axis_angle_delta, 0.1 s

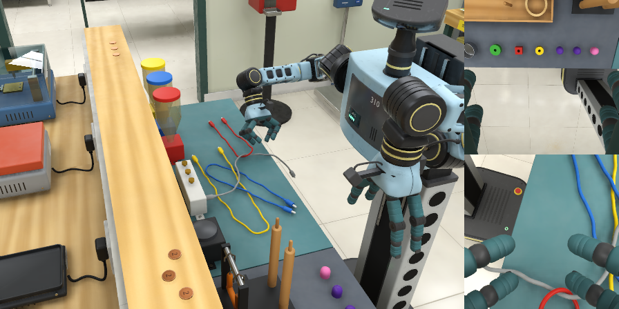R 289 -271 875, -3 62 -78, 96 23 14, 39, tips 19 -27 112, 19 27 112, -19 28 112, -19 -28 112. L 360 414 1167, 0 0 -100, 0 -100 0, 112, tips 19 66 131, 19 -66 131, -19 -66 131, -19 66 131. Base. Camera 781 863 1690, -26 -78 -57, -95 31 1

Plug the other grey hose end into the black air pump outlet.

right position: -7.2 -4.7 -0.6; rotation: 0.49 0.64 -0.59 25.6; gripper: 3.9; thumb: 0.0 0.0 0.0; index: 0.0 0.0 0.0; middle: 0.0 0.0 0.0; ring: 0.0 0.0 0.0
left position: 0.0 0.0 0.0
